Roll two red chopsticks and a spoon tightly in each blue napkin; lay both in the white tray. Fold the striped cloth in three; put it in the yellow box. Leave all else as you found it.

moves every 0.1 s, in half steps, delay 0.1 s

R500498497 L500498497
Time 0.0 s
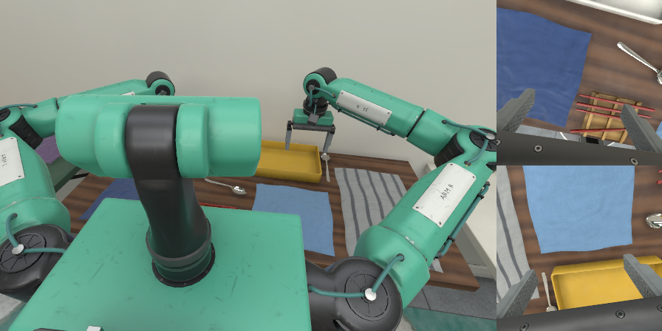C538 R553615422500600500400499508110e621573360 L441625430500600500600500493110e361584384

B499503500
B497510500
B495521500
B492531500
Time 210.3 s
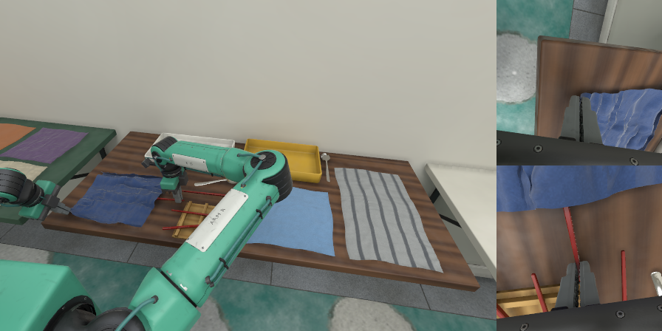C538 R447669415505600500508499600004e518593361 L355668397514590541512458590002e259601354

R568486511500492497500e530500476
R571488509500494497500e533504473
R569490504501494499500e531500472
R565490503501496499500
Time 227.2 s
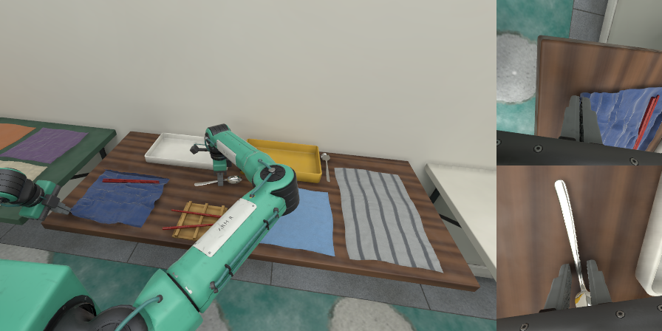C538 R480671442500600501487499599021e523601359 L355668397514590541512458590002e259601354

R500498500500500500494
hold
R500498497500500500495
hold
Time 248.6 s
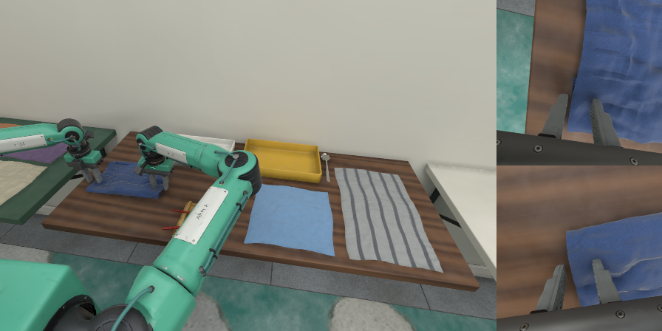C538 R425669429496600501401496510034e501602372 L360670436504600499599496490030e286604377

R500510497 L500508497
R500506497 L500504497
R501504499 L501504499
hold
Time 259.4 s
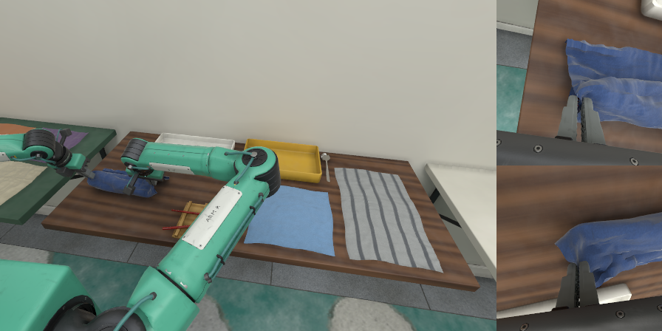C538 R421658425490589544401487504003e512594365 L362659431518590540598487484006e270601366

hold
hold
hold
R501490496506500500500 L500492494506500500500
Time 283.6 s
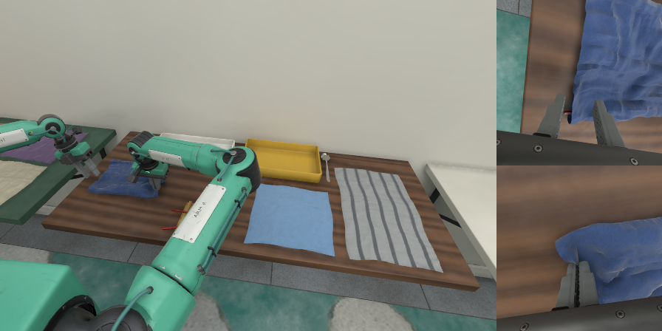C538 R421670430497599515401496509003e500599372 L359663436531595498595469493036e276609372

hold
hold
L506504494501500507500
L510508493501500516500
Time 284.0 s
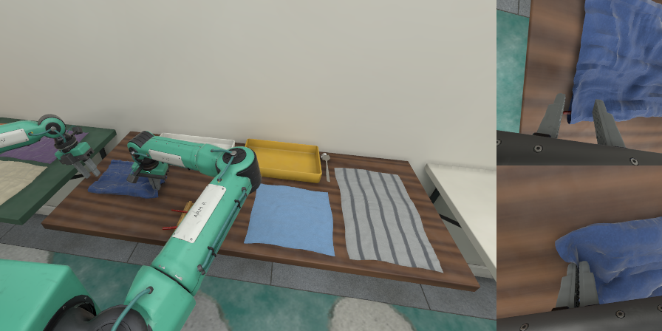C538 R421670430497599515401496509003e500599372 L359663436530595498595470493036e276609372

L514512492501500518500e531482520
L516516490501500518500
L513520490501500518500
L510522493501500518500
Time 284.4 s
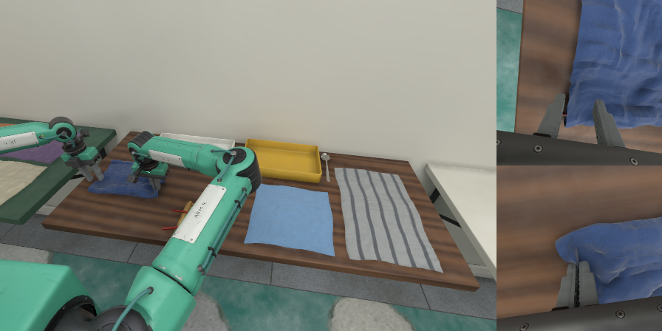C538 R421670430497599515401496509003e500599372 L363667434517599499598483492036e282605375

L506522494503500517500
L501518496501500516500
L497512497
L499506499500500503500
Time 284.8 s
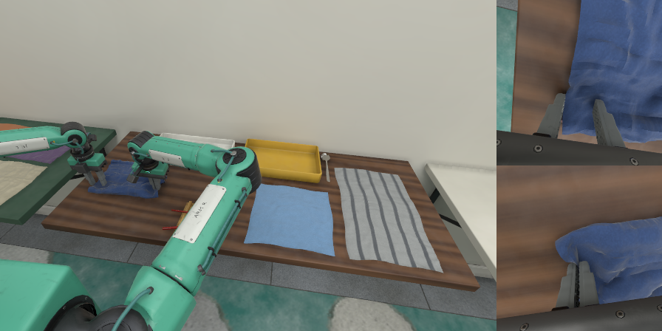C538 R421670430497599515401496509003e500599372 L363672434505600499600495492036e287604378

L500504497
L501504499
hold
hold
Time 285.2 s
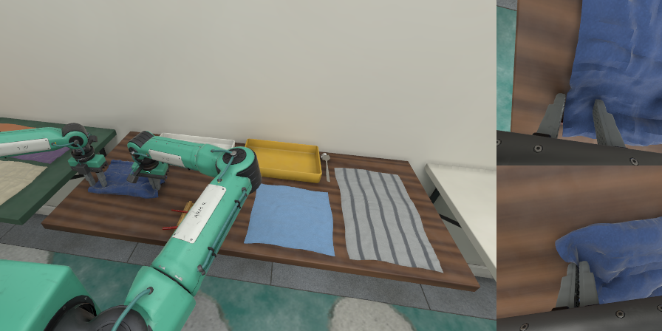C538 R421669430497599515401496509003e500599372 L363673434504600499600496492036e287605378

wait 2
L501502499501500499496
L504502499
L506502497500500500496
L507502499
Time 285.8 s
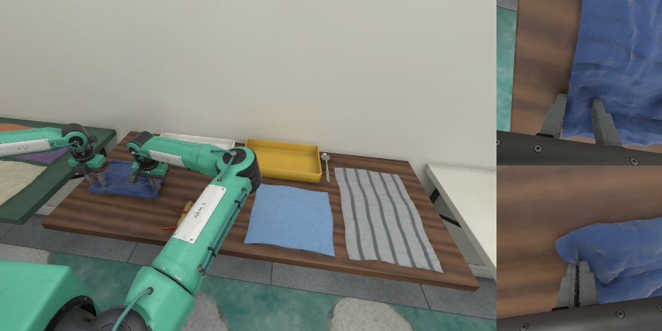C538 R421669430497599515401496509003e500599372 L363673434504600500600496492033e287605378

L507502499500502500496
L508502497
L507502496500500497496
L506502497
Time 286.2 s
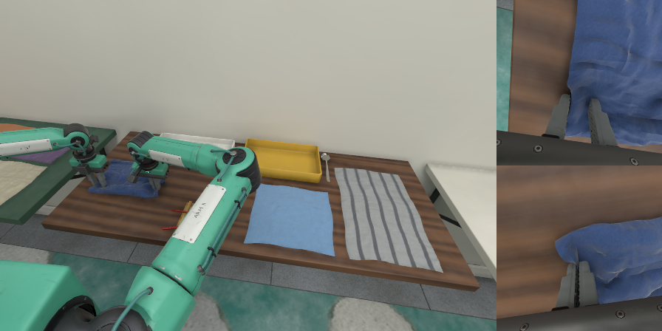C538 R421670430497599515401496509003e500599372 L364673434504600500600496492025e288605379

L506502497500500500495
hold
L506502497500500500496
L506502497
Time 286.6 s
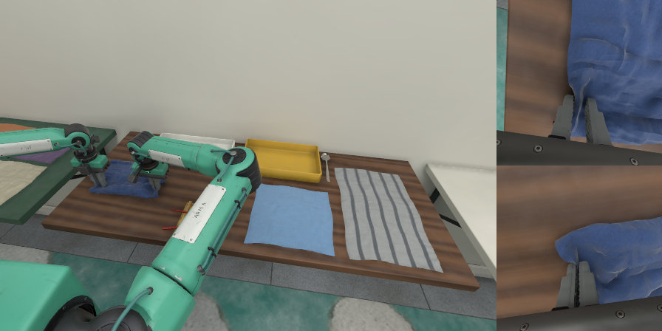C538 R421670430497599515401496509003e500599372 L365673434504600500600496492016e289605379

L506502497499500499497
L506502497
L506504497500500500495
L506504497
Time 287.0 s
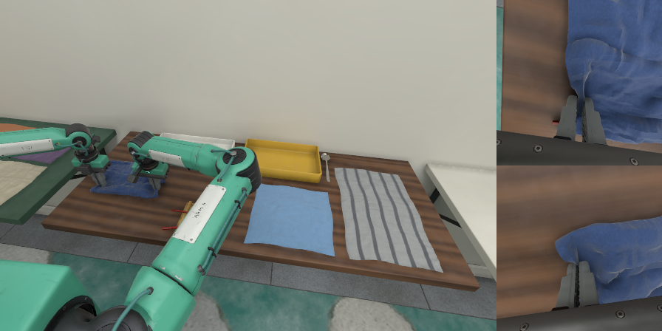C538 R421669430497599515401496509003e500599372 L366673434505600500600495492008e289605380

L506504497
hold
hold
hold
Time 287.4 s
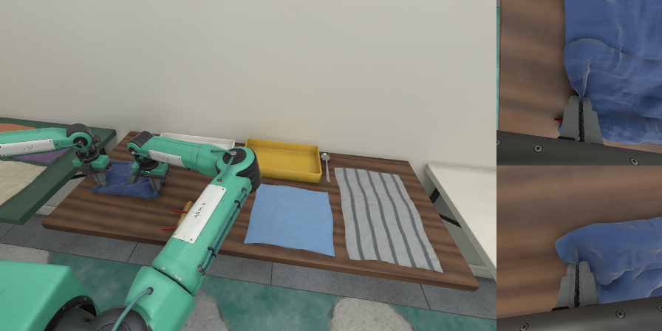C538 R421669430497599515401496509003e500599372 L367673434505600500600495492003e290605380

R501494496503498503500 L500494497504500499500
R501488496507496504500 L499486496510500496500
R501484493511496506500 L500480494513500493500
R501482490513498507500 L499476493516500493500
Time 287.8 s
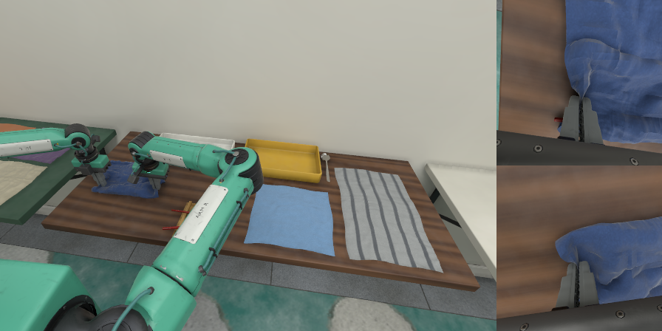C538 R421669430495598517400494507003e502599371 L367672433506600503600494492003e288604379

R501480490514498506500 L499474493518500493500
R500480489517498503500 L499474493521502493500
R499480487520498503500 L497474492521502493500
R500478489520500503500 L496474490524502493500
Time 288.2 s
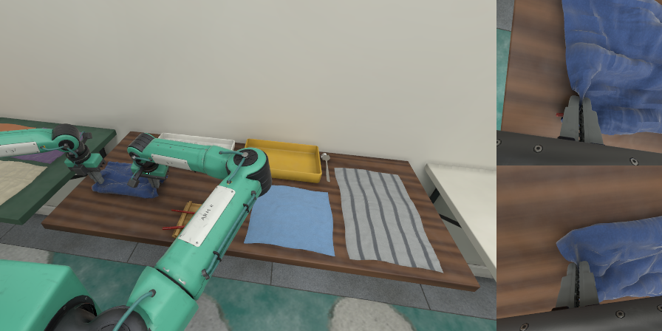C538 R421665428491595528401489505003e507597369 L367667432511598517599490490003e282603375

R500478489523500503500 L497474489525500494500
R500478489524498501500 L497476489525500494500
R501478490524500499500 L500476489528502494500e473494479
R501480490523500497500 L500476489530502496500e477490480
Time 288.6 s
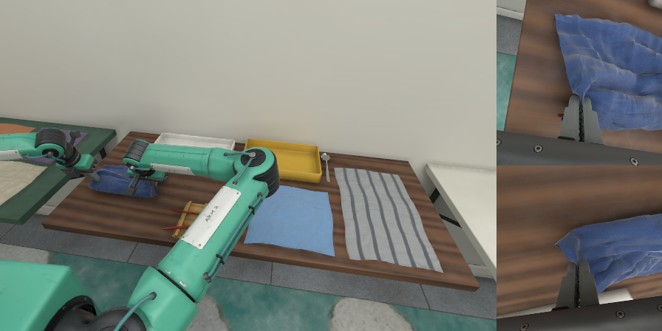C538 R421660426489589544401487502003e512595366 L366661430516592535598488487003e275602370

R500482489523500497500 L499478490528500497500e482498484
R501482490521500499500 L499480490527500499500
R501484493520500500500 L500482492524500499500
R500488494516500499500 L501484493520500497500
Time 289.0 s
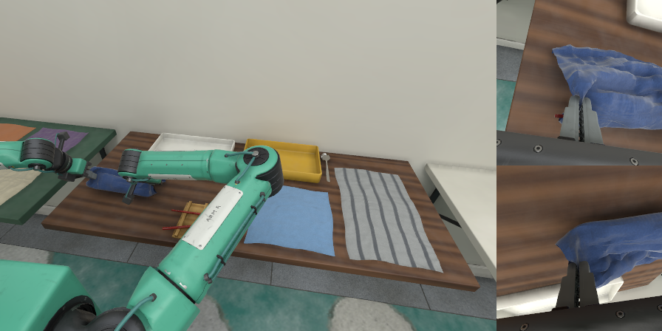C538 R421656424491580559401489500003e513593364 L366657428518582554598489484003e270601365

R499492496510500499500 L501490493513500499500
hold
hold
hold
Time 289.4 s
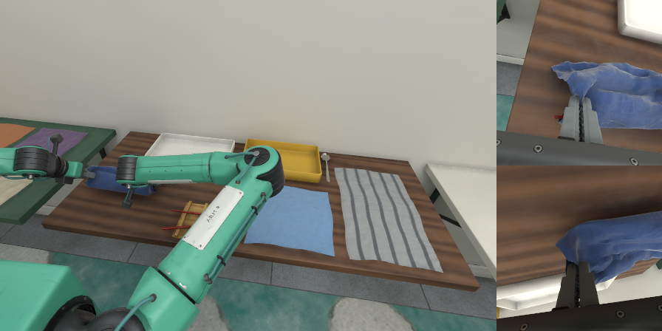C538 R421654423491575565401489499003e513592364 L366655427519576562598489483003e268602364

hold
hold
L500498500
hold
L499498499
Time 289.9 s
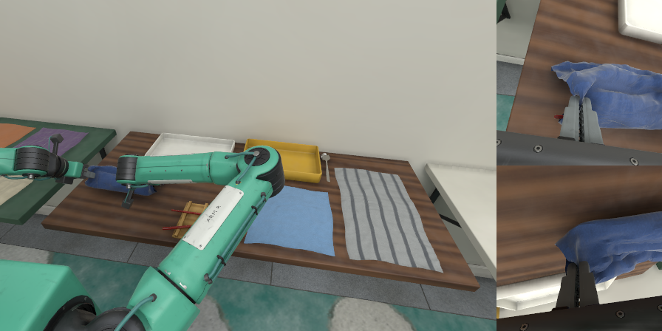C538 R421655423491575565401489499003e513592364 L366655428519576562598489483003e268602364

hold
hold
hold
hold
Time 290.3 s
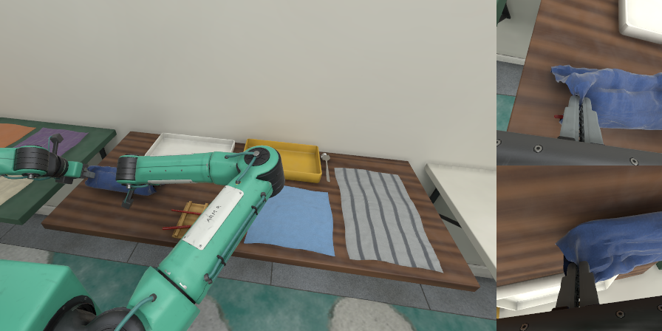C538 R421655423491575565401489499003e513592364 L365655428519576562598489483003e268602364

hold
hold
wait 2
R501484496e497486497 L501484496
R501468493 L500468494
